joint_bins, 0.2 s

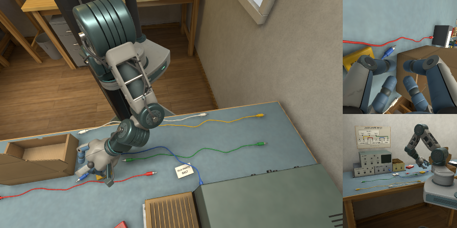R joints 69 -54 37 122 55 31 132, 277 -455 87, -48 -60 -64, -83 9 54, 26, tips 0 -23 158, 22 0 157, 0 22 157, -22 0 157. Torso joints 577. Base. Camera 606 -381 664, -33 41 -85, 79 61 -1

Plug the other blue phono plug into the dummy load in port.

131 129 129 130 127 124 128 41 128 128 128 128 128 128 128 128 128 128 128 128 128 128 128 128
